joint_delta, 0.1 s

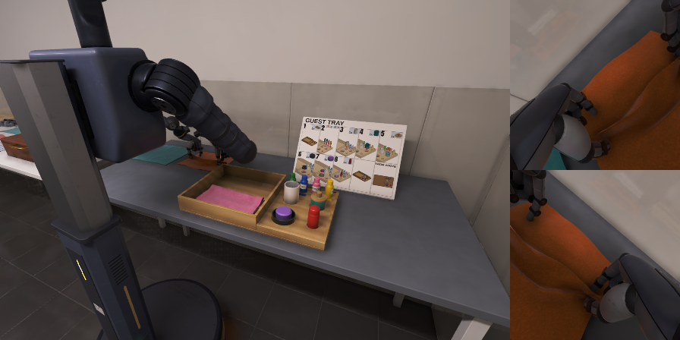R joints 43 12 -67 80 17 -62 56, 570 30 18, -2 9 -100, 98 19 0, 2, tips 15 35 124, 16 59 125, 6 43 73, -9 40 65, -22 40 58. L joints 44 44 -65 86 46 -46 33, 583 212 19, -8 -8 -99, -97 23 6, 27, tips 15 -18 124, 15 -75 125, 6 -44 74, -10 -40 66, -22 -39 59. Torso joints 762. Base. Camera -378 -688 534, 79 43 -43, 47 -88 -2

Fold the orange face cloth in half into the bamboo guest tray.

R500500500499500501500499t500501500i500498500m500500500r500500500l500500499 L499501500503498499502493t500491500i500508500m500500500r500500500l500500500 B500500500
